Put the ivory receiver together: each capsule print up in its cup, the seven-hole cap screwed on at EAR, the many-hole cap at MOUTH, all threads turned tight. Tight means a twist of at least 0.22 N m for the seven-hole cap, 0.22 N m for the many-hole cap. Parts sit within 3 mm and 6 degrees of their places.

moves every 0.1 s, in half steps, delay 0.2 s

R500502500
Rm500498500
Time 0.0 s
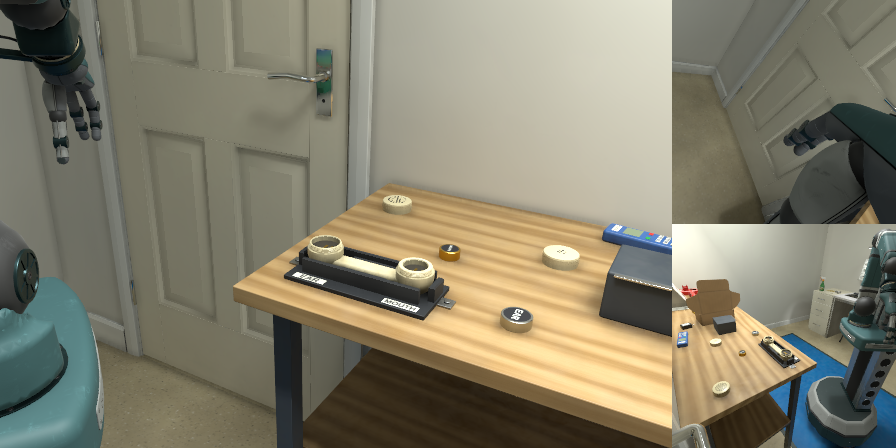C523 R408562469499600500494500600096t515488623i521606624m504606625e420481357

Ri498500500m500481499
Ri496500500m500456485
Ri495500500m501444462
Ri496500500m502457456
Rm502480467
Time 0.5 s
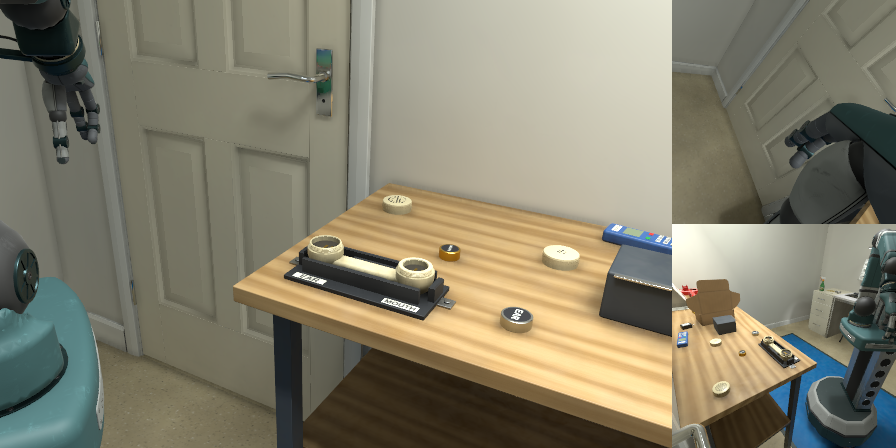C523 R408562469499600500494500600093t515488623i519606624m504586623e420481357

hold
Rm501498493
Rm500500495
R516506504504506500500
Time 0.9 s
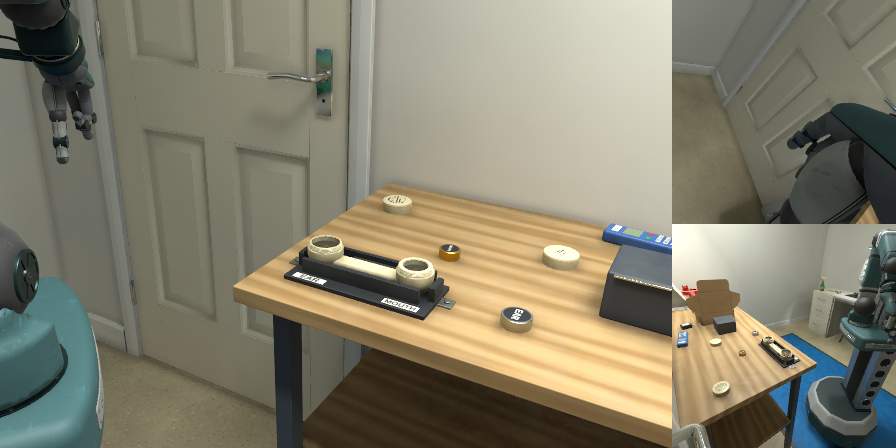C523 R408562469499600500494500600072t515488623i516605624m506544579e420481357

R541514512508514502500
R566522516512522502500
R584526516517526502500
R594526515520530501500
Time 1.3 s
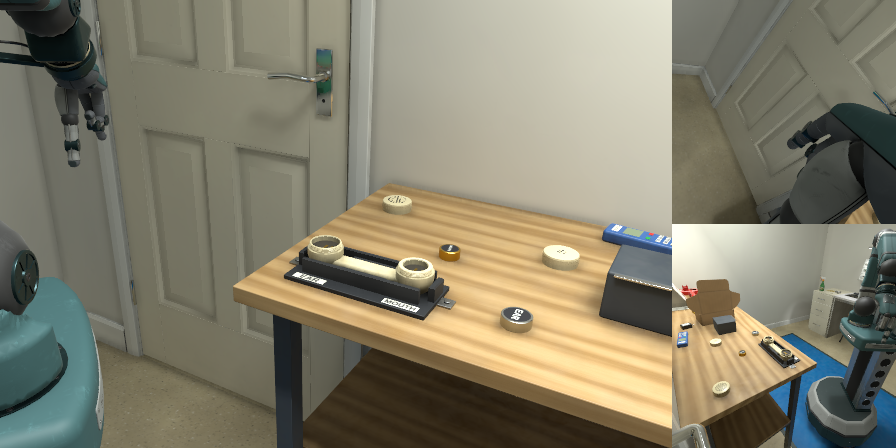C523 R414564471498600504501496600072t515488623i516605624m506544574e419481358

R598526510521530499500
R599526509521530499500
R599526509519532503500
R598528510515534506500
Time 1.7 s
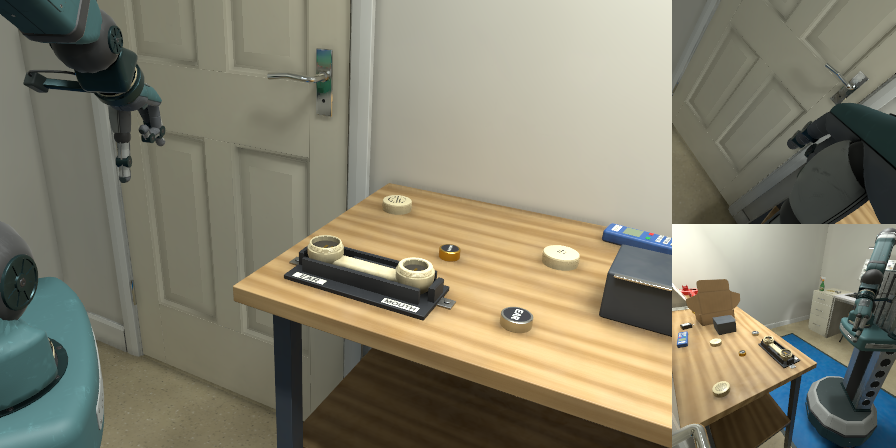C523 R432569475499598518522482596072t515488623i516605624m506544574e417481360

R594526510510532507500
R584524508506530510500
R573522506502528513500
R561518504502524513500
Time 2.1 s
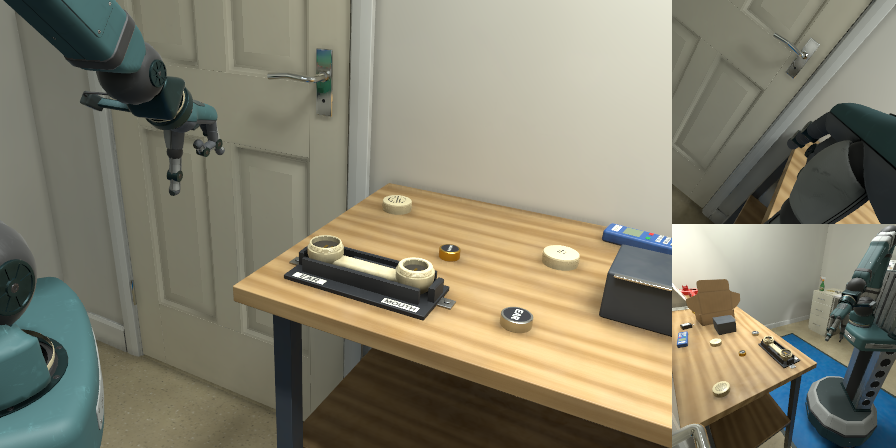C523 R451574478499596528545476586072t515488623i516605624m506544574e417480369

R547514504503518508500
R531510500500510504500
hold
hold
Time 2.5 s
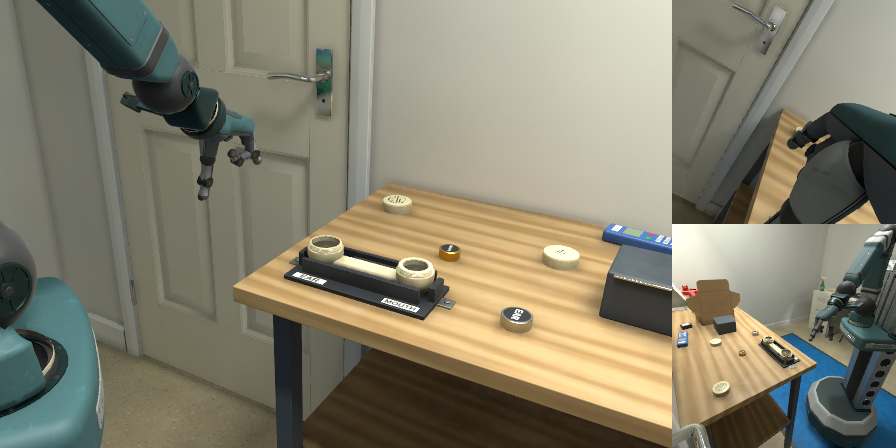C523 R462577480496596529560479577072t515488623i516605624m506544574e420480377

hold
hold
hold
hold
hold
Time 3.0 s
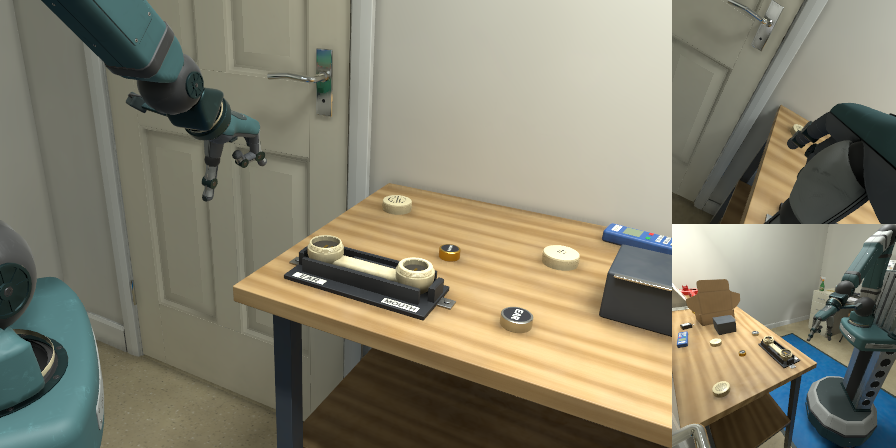C523 R463577479496596529561479577072t515488623i516605624m506544574e421480377

hold
B502500500
B511500500
R502504501 B523500500
R505506503502500501500 B530500500
B526500500
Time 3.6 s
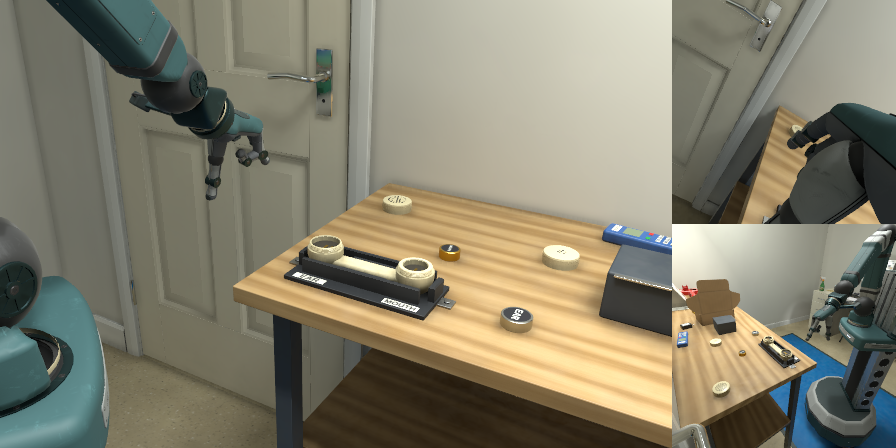C523 R466577481496596529561479577072t515488623i516605624m506544574e422480378

R498500499500500500500
hold
hold
hold
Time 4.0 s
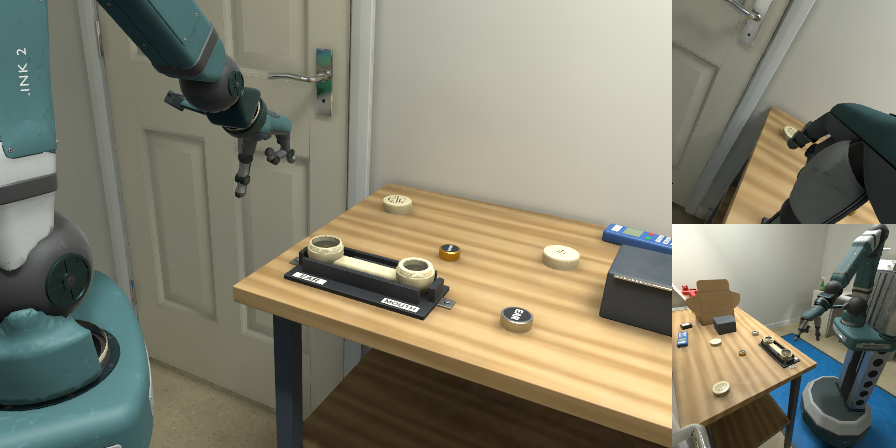C523 R474578485496596529561479577072t515488623i516605624m506544574e431480383

R506504501t500501501i500498501
R530510500500504496500t500512501i500483501
R559518499501508494500t500513501i500484501
R585528501501512494500t500513501i500487500
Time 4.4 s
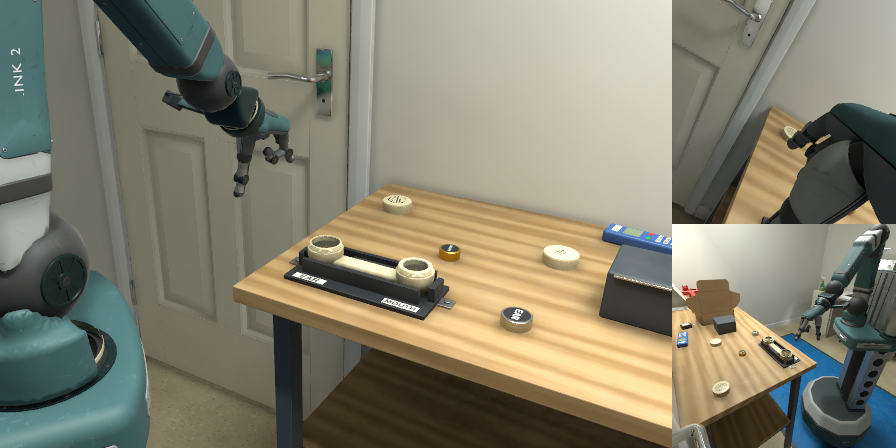C523 R475578484497596529561479576071t515488623i516604624m506544574e431480382

R598530501502516492500t500508500i500496500
R606532501501516494500t500505498i500494500
R609532498502518496500t500505499i500498500
R612534497503520499500t500507500i500489500m500500499
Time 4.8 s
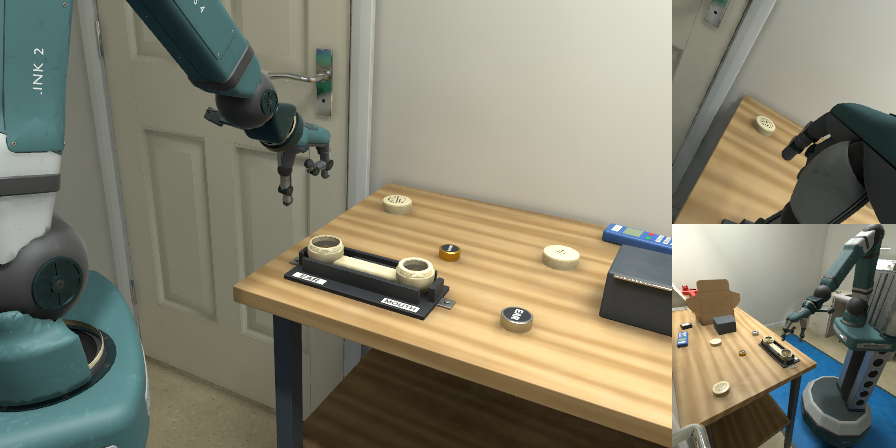C523 R493583485504595530567475570048t515503625i516588625m506544574e437481391

R612534497503522504500t500504500i500498500m500499500
R610534496502526510500t500510500i500489500m500500499
R610536496502528514500t500502500i500503500m500500501
R610536496502528517500
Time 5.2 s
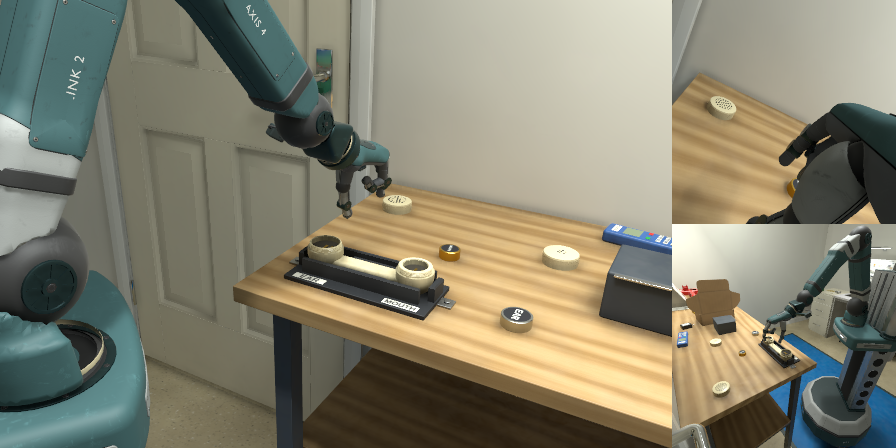C523 R513589486507595530576475560038t515509624i516580625m506544574e449486402

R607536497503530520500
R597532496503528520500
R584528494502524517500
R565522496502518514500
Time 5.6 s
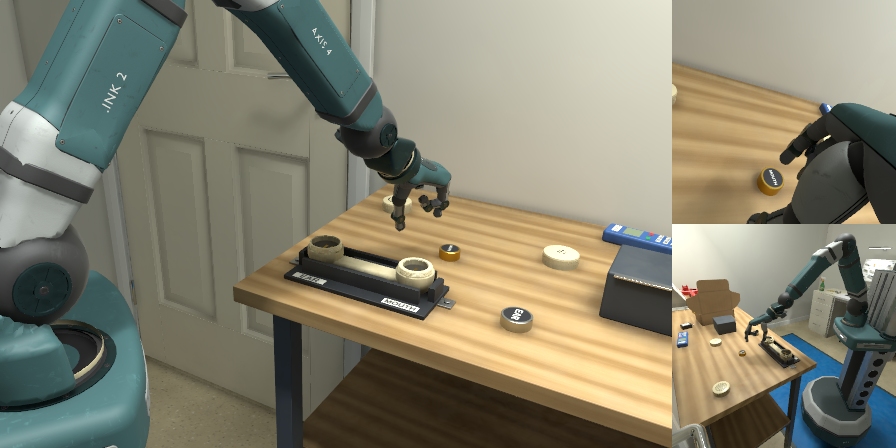C523 R538597486499595531591488540037t515511624i516583625m506544575e463493410

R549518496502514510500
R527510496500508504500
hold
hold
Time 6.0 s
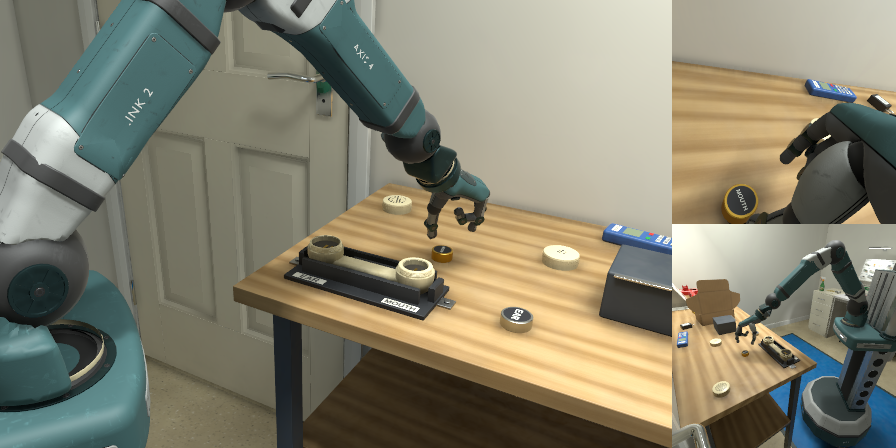C523 R549601486494595532596496529037t515511624i516583625m506544575e472500413

hold
R483502493500498500500
R464502488
R455500483500498500500
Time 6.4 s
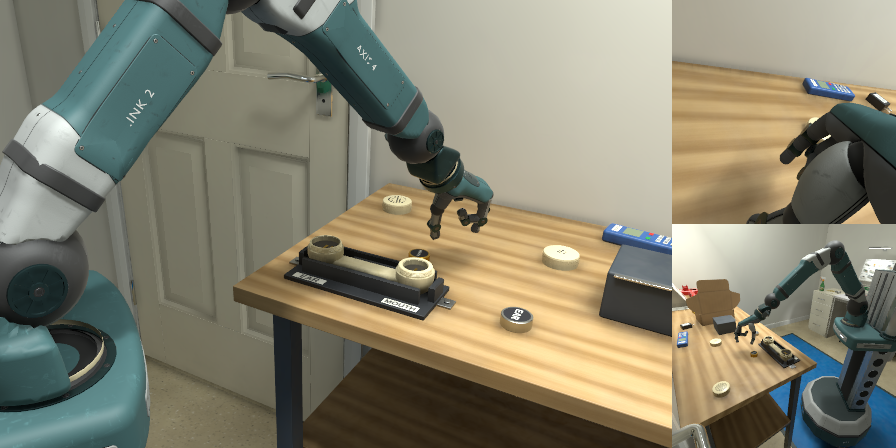C523 R550602485494595532596497528037t515511624i516583625m506544575e473501413

R455502483500496500500
R462502487
R471502492
R482504495
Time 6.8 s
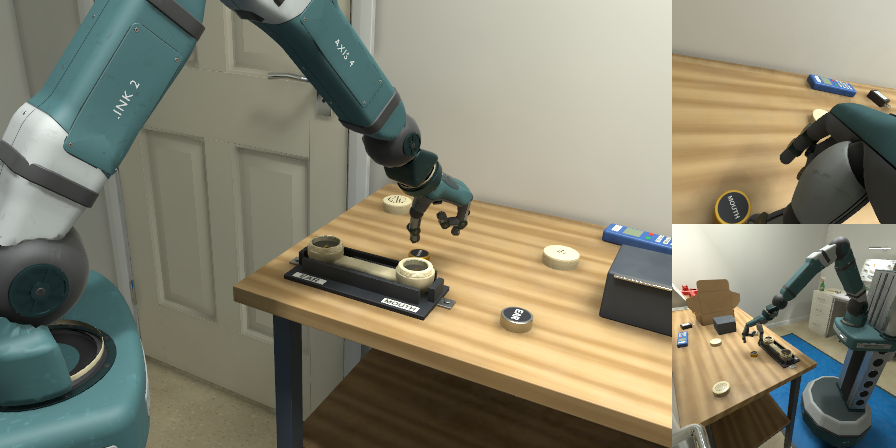C523 R541601482494595532595496530037t515511624i516583625m506544575e468496411

hold
hold
hold
R499514515500498500500t500505500i500495500
R497528528500496500500
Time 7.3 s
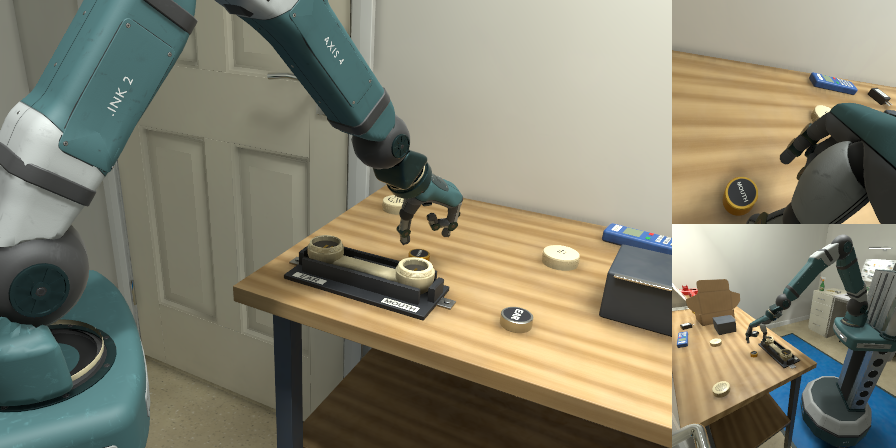C523 R538602481493594532595497531037t515511624i516583625m506544575e466495410

R497540528500494500500
R496542521t500504500i500495500
R498538512t500503500i500495500
R499532506t500503500i500495500
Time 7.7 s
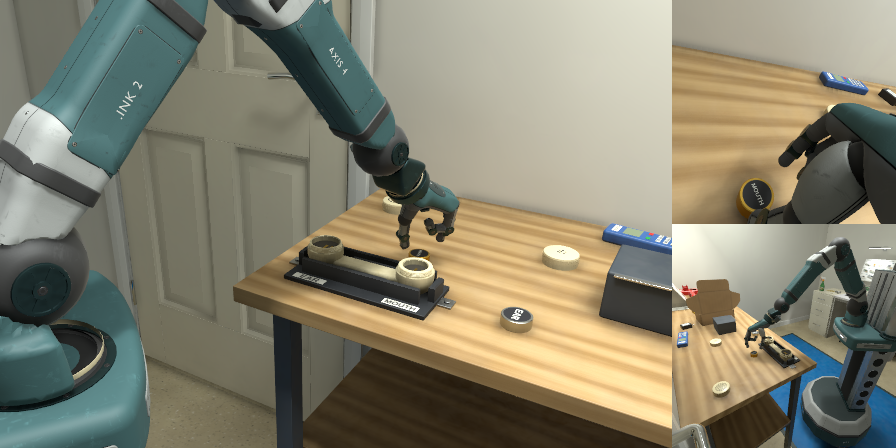C523 R537605485492595532594497533031t515515624i516579625m506544575e468498413

R499518502t500504500i500495500
Rt500504500i500495500
Rt500504500i500495500
R500502500t500504500i500495500
